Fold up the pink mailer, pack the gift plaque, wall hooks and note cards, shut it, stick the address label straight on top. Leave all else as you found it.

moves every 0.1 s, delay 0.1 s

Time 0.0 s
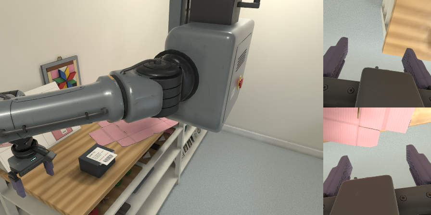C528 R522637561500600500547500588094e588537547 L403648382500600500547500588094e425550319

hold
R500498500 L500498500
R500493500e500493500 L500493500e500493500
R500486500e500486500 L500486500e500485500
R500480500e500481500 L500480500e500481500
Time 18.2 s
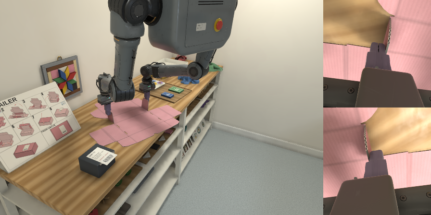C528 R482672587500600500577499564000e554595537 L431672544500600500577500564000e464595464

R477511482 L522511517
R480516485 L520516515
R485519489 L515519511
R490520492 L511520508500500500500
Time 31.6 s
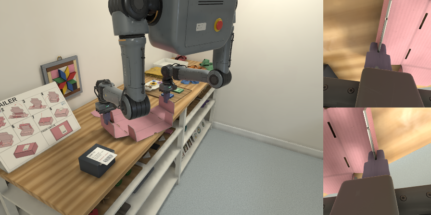C528 R517665578500600501577499563002e579598514 L434665510499600499577501564002e481598434

R489477492 L510477509
R485478489 L515478512
R482479486 L518479514
R480483485 L520482516
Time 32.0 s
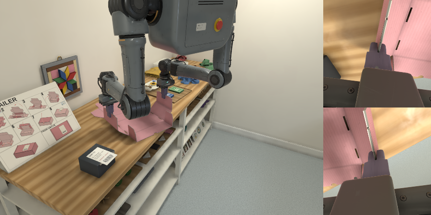C528 R512657574501600501577499563002e579598514 L439657514499600499577501564002e481598434

R478487484 L521486517
R479491484 L521491516
R482494487 L517495513
R493498495 L506499505
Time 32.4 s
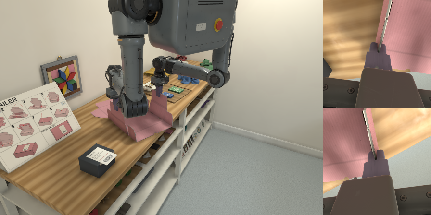C528 R503652567501600501577499563002e578598516 L447651521499600499577502563002e479598436

R505501504 L495501496
R515506511 L486505489
R520509515 L480509485
R520512515 L479513485
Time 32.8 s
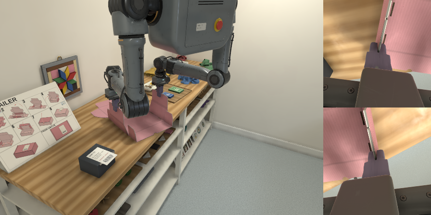C528 R508654571500600500577500563002e578598514 L443653517500600500577500563002e481598435

R518513513 L483514487
R511509508 L490508492
hold
L499500500
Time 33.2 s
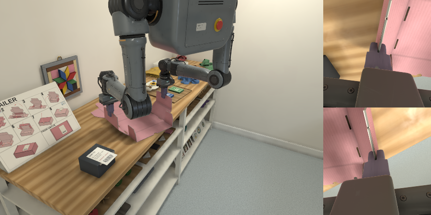C528 R512657575500600500577500563002e579598513 L438657514500600500577500563002e482598435

hold
hold
R500500500500500500540 L500500500500500500540
R500500500500500500540 L500500500500500500540
R500500500500500500540 L500500500500500500540
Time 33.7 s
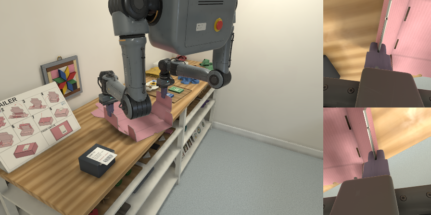C528 R512657575500600500577500563002e579598513 L438657514500600500577500563002e482598435

R501500500500500500538 L500500500500500500540
L500500500500500500537
R500500500
hold
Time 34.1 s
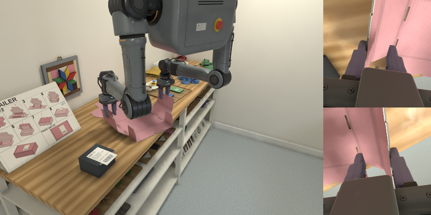C528 R513657575500600500577500563044e579598513 L438657514500600500577500563042e482598435

hold
R500497500 L500497500
R501485501 L499485499
R502475500501499500500 L501474499500502500500
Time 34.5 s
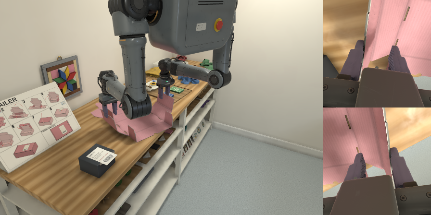C528 R513654575500600500577500563044e578598513 L438654513500600500577500563044e482598435

R501479489505499505500 L518475502500513500500
R500489476510499510500 L536483505499525500500
R502498469512498513500 L541494505499530500500
R501501471513498516500 L534501506500531500500
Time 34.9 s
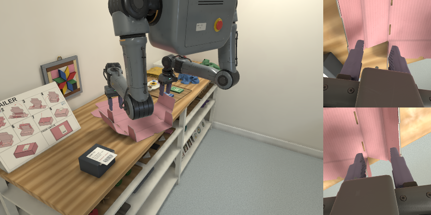C528 R513648568489599510576502565044e587596508 L448647515500600499591501542044e484598433

R503506472512499517500 L529504506500531499500
R507512472512500517500e563471519 L529505506500531499500
R508514473513501516500e546474511 L529506507500531499500
R509515473515502514500e528480494 L527506506500531500500
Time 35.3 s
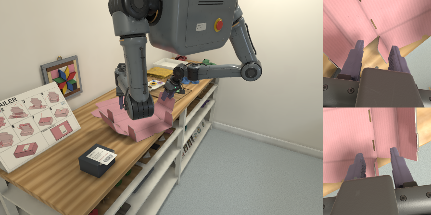C528 R516653555463588529574509566044e620583513 L463649519500600499599500489044e485598433

R509515474517503513500 L527506506500531500500
R508515475519504510500 L528506505500531499500
R506513479518504506500 L528506506500531499500
R503510484515503502500 L527505506500530500500
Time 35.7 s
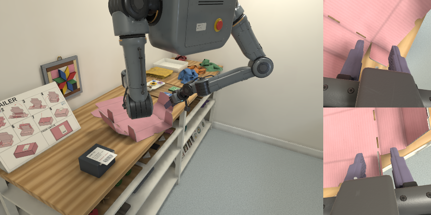C528 R520658545452573549576506565044e623579506 L474651521500600499586500449044e484598434

R502506493509502500500 L522504505500525500500
R501502498 L515503503500518499500
L508502502500509499500
L503501501
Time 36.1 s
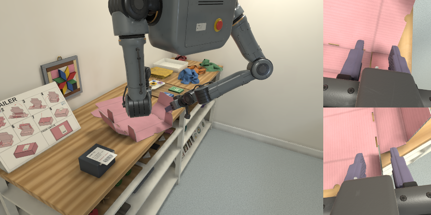C528 R520660542453566558577500563044e620579499 L482653524500600499563500423044e483598437

hold
hold
R497517502504500503500
R494533504509500507500
R492538505510500508500
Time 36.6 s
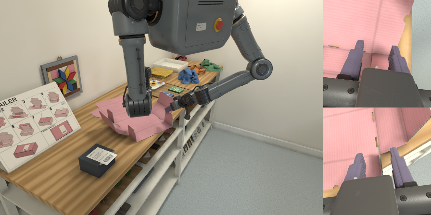C528 R520665543450562561577500563044e615583499 L483653524500600499564499423044e483598437

R494535504509500507500
R497521502505500504500
R499507500
R501501501500500500500
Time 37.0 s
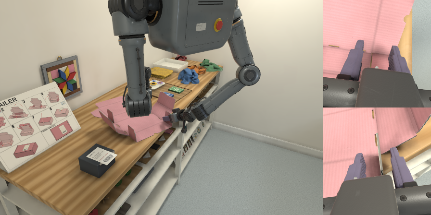C528 R517677544445551567577500563044e607587498 L482653524500600499564499423044e483598437

R500500501500500500460
R500500500500500500460
R500500500500500500460
hold
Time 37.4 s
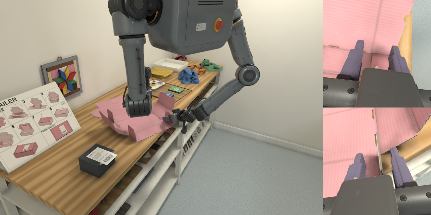C528 R517677544445550567577500563044e607587499 L482653524500600499564499423044e483598437

R500500500500500500460
hold
hold
hold
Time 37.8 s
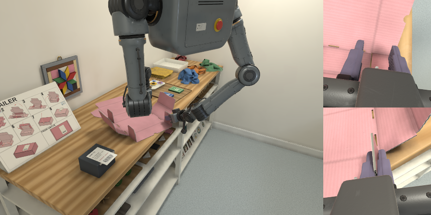C528 R517677544445550567577500563007e607587499 L482653524500600499564499423044e483598437

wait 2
Re501501506
Re502502511
R500500500e502503514
R500499501498499498500e505502515
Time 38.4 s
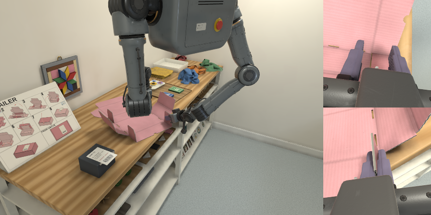C528 R517677544445551567577500563007e607588501 L482653524500600499564499423044e483598437

R498498503492499494500e510498513
R496497505485500489500
R494497507480500484500
R493497508476500482500
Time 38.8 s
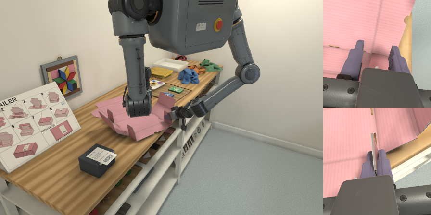C528 R516676546453567558577500563007e611587508 L482653524500600499564499423044e483598437

R493498509474500481500
R493499510473500480500
R492501510473500479500
R492502510474500479500 L502501502
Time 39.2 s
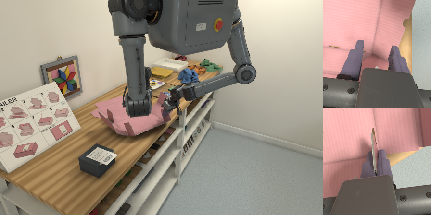C528 R513675550477594527577500564007e602592513 L482653524500600499564499423044e483598437

R493503510474500479500 L509505507
R495505510473501479500 L515509511
R494507509473501479500 L517510514
R494507507475501481500 L516511513
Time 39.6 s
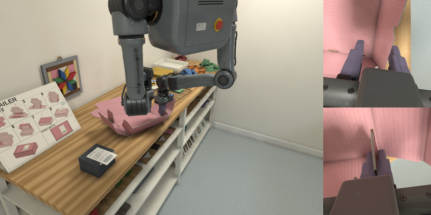C528 R510677554509599489577500564007e574598514 L487656527500600499564499423044e480598441

R494506505479500483500 L514515510
R496505503483500487500 L510519506
R497504501489500491500 L505521503
R499502500494500495500 L502523501
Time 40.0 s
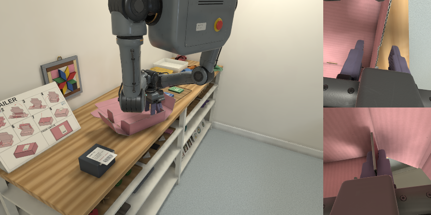C528 R508679556530588464577500564007e558597523 L492662531500600499564499423044e477598446

R499501500497501498500 L500524499
L500524499
L500523500
L500519500501500500460e489499508
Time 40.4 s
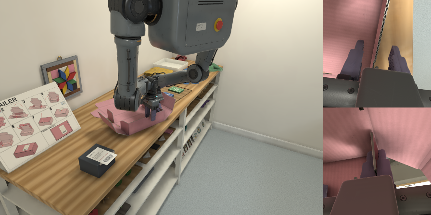C528 R507679556533585459577500563007e553596526 L492673531500600499564499423044e472598448

L500510500501500500460
L499502500500500500460
L500500500500500500460
hold
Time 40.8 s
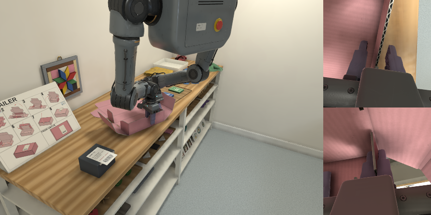C528 R507679556533585459577500563007e553596526 L492678532500600500564500423019e468598450

hold
L501500499
hold
hold
hold
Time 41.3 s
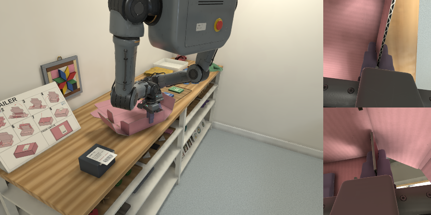C528 R507679556533585459577500563007e554596526 L492678532500600500564500423007e468598450

hold
hold
R500500500499499499518
hold
R500499500 L500500499500501500500
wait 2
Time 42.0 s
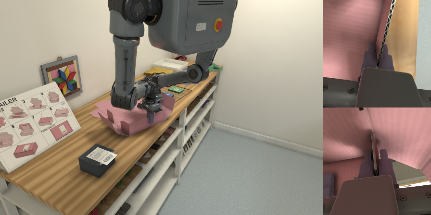C528 R507679556534585459577500564019e553596527 L492678532500600500564500423007e468598450

hold
hold
L501502500
R500494501503500503500 L501503500
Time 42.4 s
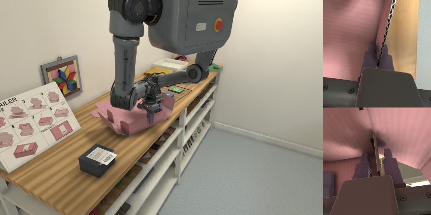C528 R507679556534585459577500564025e553596527 L492678531500600500564500423007e468598450

R499479503510500508500 L500503500
R499467503516500512500 L500502500
R496466507516494514500 L500503500
R491471515514484514540 L501504500
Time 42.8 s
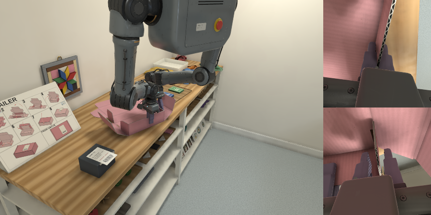C528 R507671557524593471577500564025e563598520 L492678532500600500564500423007e468598450

R486479522510476512540 L501505500
R485488524506472510540
R484493526504471508540
R484494525504470507540
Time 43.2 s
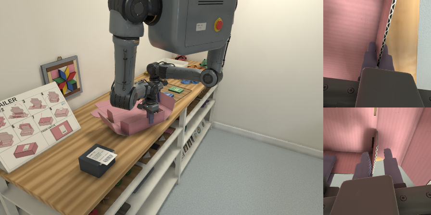C528 R501661565511599491552502586030e570598520 L492678532500600500564500423007e468597451

R484495524503470507540
R485497524503470506527
R484498523502469504500
R484500522501469502500
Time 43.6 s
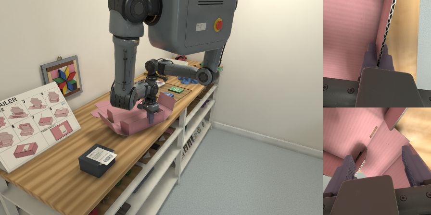C528 R492659577502600499501501600086e564598527 L492678532500600500564500423007e468598451

R483503520501469502500
R484504519501469501500
R485512518500471500500
R486523517500474500500
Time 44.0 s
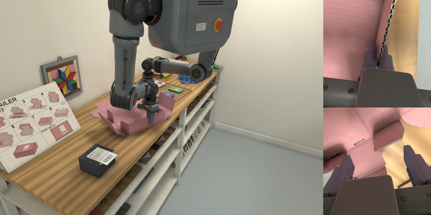C528 R484661586500600500455500589086e556596537 L492678532500600500564500423007e468598451

R491536512500482500500
R497546505500492500500
R501538501
R502517500
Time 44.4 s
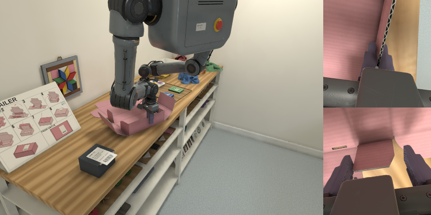C528 R481678589501600500436501576086e552592548 L492678532500600500564500423007e468598451

hold
R501500500
hold
R502500498
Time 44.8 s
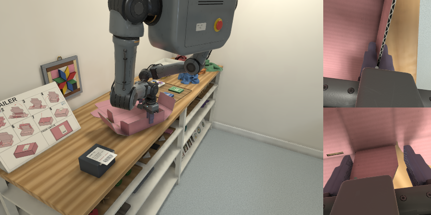C528 R481680590500600500436500577086e552592548 L492678532500600500564500423007e468598451

R505501494 L501506499
R506499492
R506493494
R505489495
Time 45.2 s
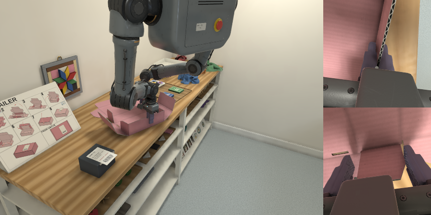C528 R483679587500600500436500577086e554593546 L492678532500600500564500423007e468598451

R507488492
R509488489
R511488487 L501506499
R512489484
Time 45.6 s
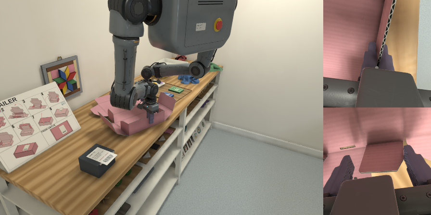C528 R485672584499600501436499577087e560595540 L492678532500600500563500422007e468598451

R514490481
R516493479
R517496477
R517499477
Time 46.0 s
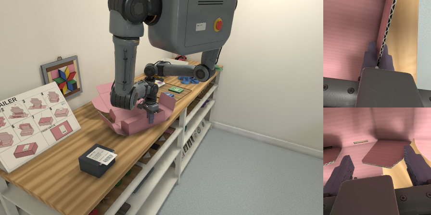C528 R490667578498600502436498577087e566597533 L492678532500600500563500422007e468598451

R518502476497500498500
R518506477
R516509478496500497500
R515511480497500497500
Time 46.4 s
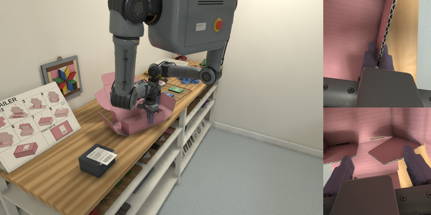C528 R496665570499600502436498577086e572598526 L492678532500600500563500422007e468597451

R514511481498500498500
R513511485
R509509491
R505508495
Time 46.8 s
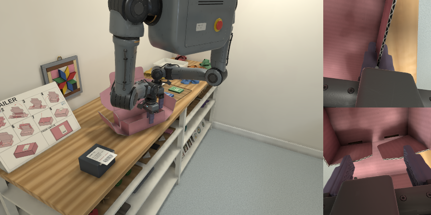C528 R500667565499600502436498577086e578598524 L492678532500600500563500422007e468598451

hold
hold
L500506499500499500523
R502506499498500499500 L500505499
L500503499
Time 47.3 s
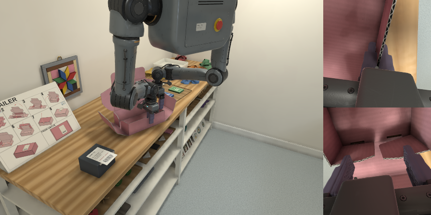C528 R501667565499600502436498577085e578598524 L492678532500600500563500422007e468598451

L500502500
L499497500500498500500
L498475501504493500500
L497456501509487500500
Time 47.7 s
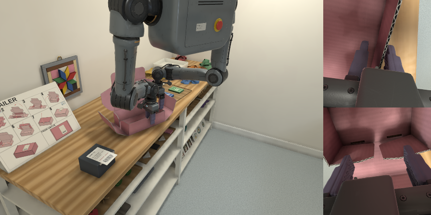C528 R501667565499600501436498577086e578598523 L492677532500600501565501424030e468598450

L489451497511483501500
R501506499499500499477 L480455493512481501500
L467468486512482500500
L457481480511483500500
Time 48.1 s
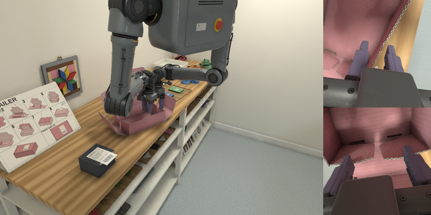C528 R501667565499600501436498577086e578598524 L483655529496598520584514447030e462597432

R500507499 L452487478510483501500
L452488478510484501500
L452488477511484501500
R501505498 L452488476511484501500
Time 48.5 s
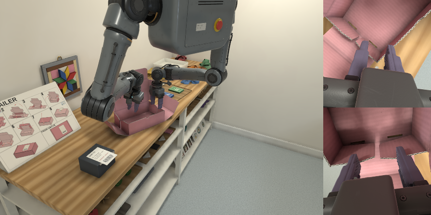C528 R501668565500600501436499577063e577598524 L463649518487594533594522473030e446587413

L451489477510484500500
L452490478510483499500
L453495479509480495500e488474470
L454500481507478490500e496480476
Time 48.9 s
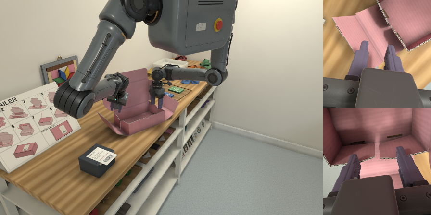C528 R501668565500600501436499577063e577598524 L442645507479588542598522503030e438574398

L459506485505477485500e501490485
L465510488504477481500e502497494
L468513489504477479500
L469518490503478479500
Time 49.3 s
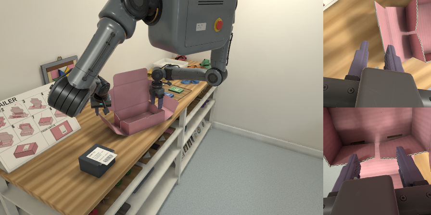C528 R501668565500600501436499577063e577598524 L425649501488589544592494538030e438572394

L476530492503484482500
L484542495504490486500
L492550496504496490500
L498548497504501494500
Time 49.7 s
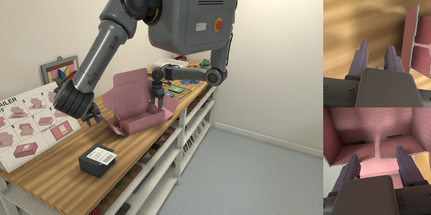C528 R501668565500600501436499577063e577598524 L418663499499588547581473552030e440575397

L500529498
L501510499
L499501499500500500500
L500500499
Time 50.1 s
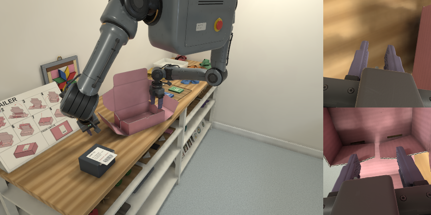C528 R501668565500600501436499577063e577598524 L418674498503586550581468549030e442579401

hold
L502500501499500500526
L513498509499499501500
L524494518498499503500
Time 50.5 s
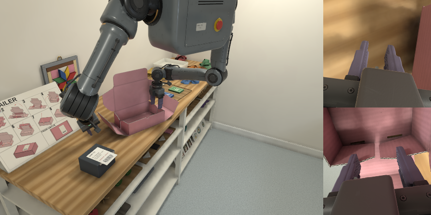C528 R501668565500600501436499577063e577598524 L418674499503587549581469550030e442579401

L529490520497498504500
L525485520496497505500
L525483519496497506500
L524481520496497506500
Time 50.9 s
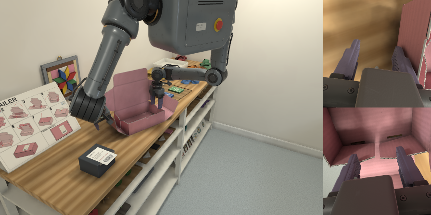C528 R501668565500600501436499577063e577598524 L431667509494589544581478555056e448584404

L526482519496497505500
L526484520497498504500
L528490521
R501505498 L529498522500500500500e505509518
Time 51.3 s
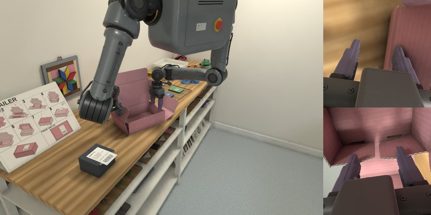C528 R501668565500600501436499577063e577598524 L442661519488591540580485558056e453588410

L528510521
L524520518499500501500
L519529514495497506500
L510534508491494511470
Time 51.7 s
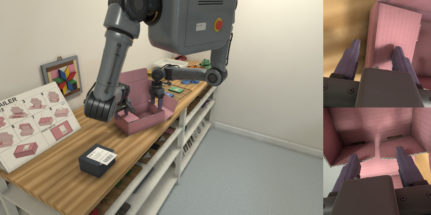C528 R500668564500600501436499577063e577598524 L451666527486591538580488559056e453591417

L501526500493495509500
L495516495
L493512493
L494511494
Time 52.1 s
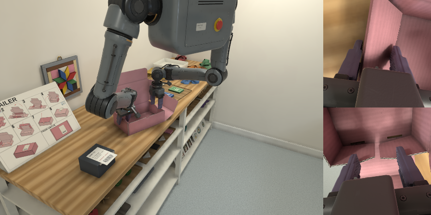C528 R501668565500600501436499577063e577598524 L451677527476592530577500564034e452593427

L495511495
L497513496
L496513496
L495511495500500501485
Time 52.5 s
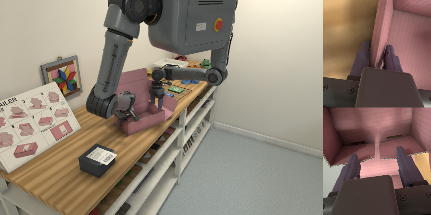C528 R501668565500600501436499577063e577598524 L450680526476592530577499563026e452593427

L495508496
hold
hold
hold
